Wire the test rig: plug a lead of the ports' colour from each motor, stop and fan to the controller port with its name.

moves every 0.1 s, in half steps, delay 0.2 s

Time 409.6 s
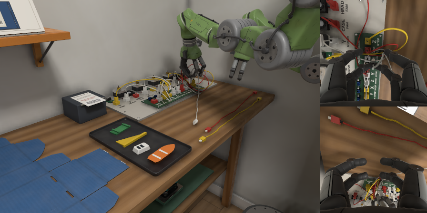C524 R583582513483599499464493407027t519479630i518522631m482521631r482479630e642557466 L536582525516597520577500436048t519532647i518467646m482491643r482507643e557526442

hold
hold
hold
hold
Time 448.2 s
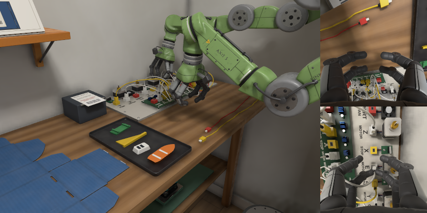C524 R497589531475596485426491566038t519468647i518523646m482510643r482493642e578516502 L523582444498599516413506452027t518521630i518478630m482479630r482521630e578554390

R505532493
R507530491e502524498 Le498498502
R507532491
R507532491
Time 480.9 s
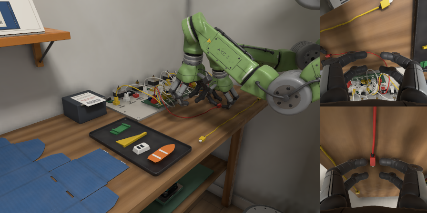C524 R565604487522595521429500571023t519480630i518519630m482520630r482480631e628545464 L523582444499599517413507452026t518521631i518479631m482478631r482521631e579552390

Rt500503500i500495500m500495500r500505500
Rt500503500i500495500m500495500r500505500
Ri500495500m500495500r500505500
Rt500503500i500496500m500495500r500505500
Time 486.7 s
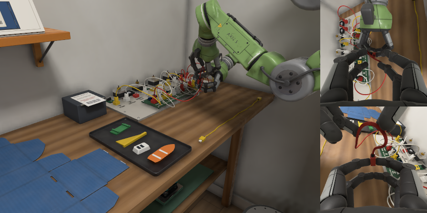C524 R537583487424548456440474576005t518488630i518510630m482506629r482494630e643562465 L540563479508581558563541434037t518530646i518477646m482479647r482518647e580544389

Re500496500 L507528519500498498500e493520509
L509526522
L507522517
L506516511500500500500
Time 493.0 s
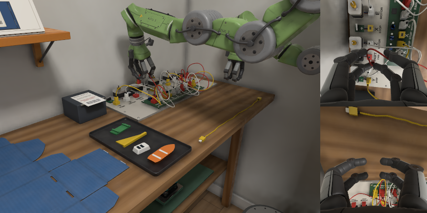C524 R580584514488599495453490412026t519478631i518521631m482521630r482479631e640551468 L479580503510597523577508436037t518530646i518477646m482490643r482506642e530521435

R514496490504492503500e514498488 L502506498500500500500e498514502
hold
R500500500500500500500
hold
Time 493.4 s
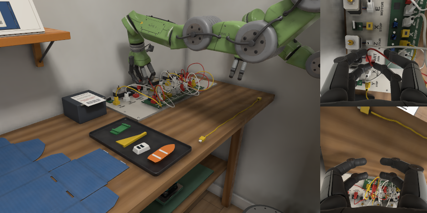C524 R583582513483599500464493407026t519478631i518521631m482521630r482479631e644552464 L479583503509597524577508436037t518530646i518477646m482490643r482506642e530523435

hold
hold
hold
hold
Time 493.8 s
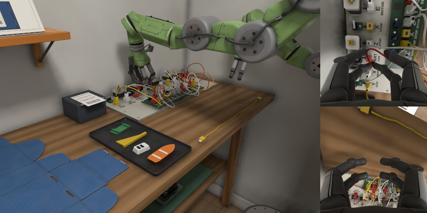C524 R583582513483599500464494407026t519478631i518521631m482521630r482479631e644552464 L478584503509597524577508436037t518530646i518477646m482490643r482506642e530523435

L503498496
hold
hold
hold
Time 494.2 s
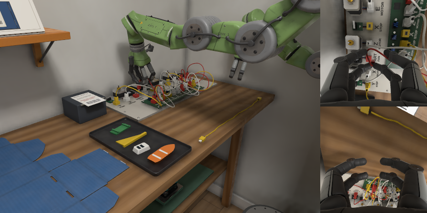C524 R583582513483599500464494407026t519478631i518521631m482521630r482479631e644552464 L479583503509597524577508436037t518530646i518477646m482490643r482506642e530524435

hold
L493506505501500496500
L484510510503500494500
L478512513503498492500
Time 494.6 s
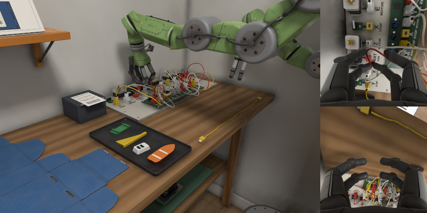C524 R583582513483599500464494407026t519478631i518521631m482521630r482479631e644552464 L479583503509597524577508436037t518530646i518477646m482490643r482506642e529523436

L482512511503498492500
L489506506
L498502500
L503500496500500500500
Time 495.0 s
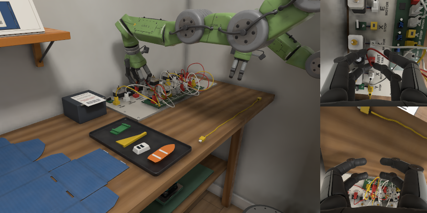C524 R583582513483599500464494407026t519478631i518521631m482521630r482479631e644552464 L475586506515596525577505437037t518530646i518477646m482490643r482506642e523517439

L503500496
hold
hold
hold
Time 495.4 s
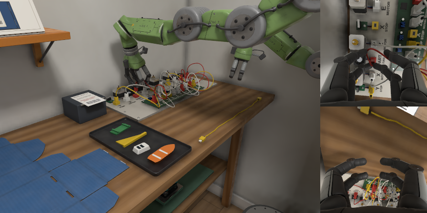C524 R583582513483599500464494407026t519478631i518521631m482521630r482479631e644552464 L474587505515596525577505437037t518530646i518477646m482490643r482506642e523517439

L504498501500498500500
L504498501500496500500
L502500498
L503504496
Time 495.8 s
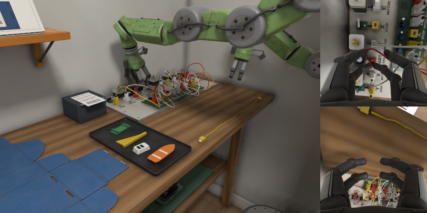C524 R583582513483599500464494407026t519478631i518521631m482521630r482479631e644552464 L475587506515596526578504438037t518531646i518477646m482490643r482506642e523517439

L501504496
L501504496
L500504498
L503506496
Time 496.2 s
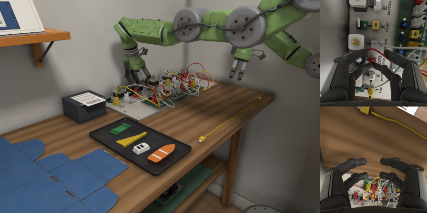C524 R583582513483599500464494407026t519478631i518521631m482521630r482479631e644552464 L474588506515596526579504438037t518531646i518477646m482490643r482506642e523518439

hold
hold
L502502498
hold
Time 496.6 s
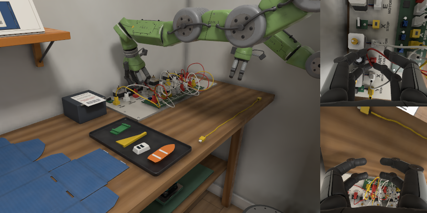C524 R583582513483599500464494407026t519478631i518521631m482521630r482479631e644552464 L474589505514596526579505438037t518531646i518477646m482490643r482506642e523518439

hold
L504512499
L506522499498498498500
L509528497
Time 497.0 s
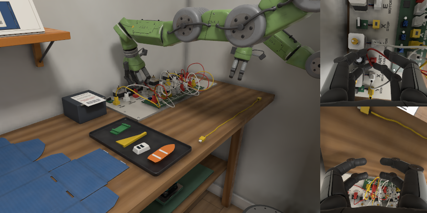C524 R583582513483599500464494407026t519478631i518521631m482521630r482479631e644552464 L474589505514596526579505438037t518531646i518477646m482490643r482506642e523518439

L511534496
L513538494
L511534494
L511532494
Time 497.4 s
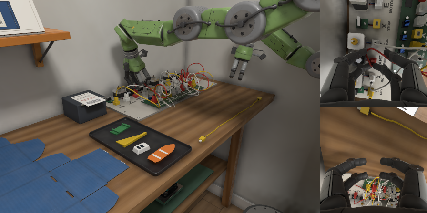C524 R583582512483599500464494407026t519478631i518521631m482521630r482479631e644552464 L474591506514596525579505439037t518531646i518477646m482490642r482506641e523518440

L511532494
hold
hold
L507518495
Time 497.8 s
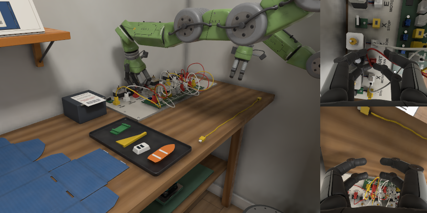C524 R583582512483599500464494407026t519478631i518521631m482521630r482479631e644552464 L475591506513596525579505439037t518531646i518477646m482489641r482506641e523519439

L505506497
L502500498
L504498499
L505498497
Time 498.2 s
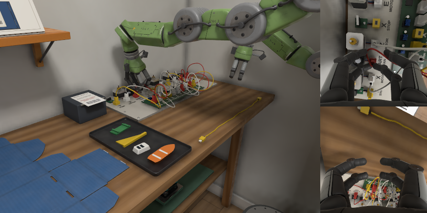C524 R583582513483599500464494407026t519478631i518521631m482521630r482479631e644552464 L474591506514596525579504439037t518531646i518477646m482490642r482506641e522517440

hold
L505498497
hold
Lt500499499i500495492m500501492r500499492
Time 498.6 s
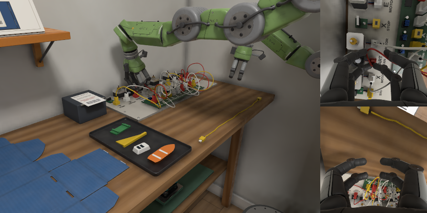C524 R583582513483599500464494407026t519478631i518521631m482521630r482479631e644552464 L474591506515596525579503439037t518531646i518477646m482490642r482506642e522517439

Lt500507494i500485492m500466492r500539492
L504494499t500513499i500480501m500455498r500552498
L505486497t500515502i500480506m500460505r500543506
L505478493500500502500m500486508r500515508
L501460482495500505500m500502506r500498506
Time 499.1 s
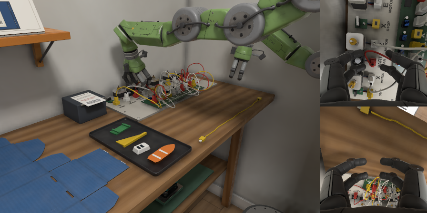C524 R583582513483599500464494407026t519478631i518521631m482521630r482479631e644552464 L475590506515596525579503439063t518540644i518461643m482457640r482543639e523517439

L496442471491500507500r500494504
L490428460486500510500
L487422452484500514500
L484418449481500515500m500501500r500499500
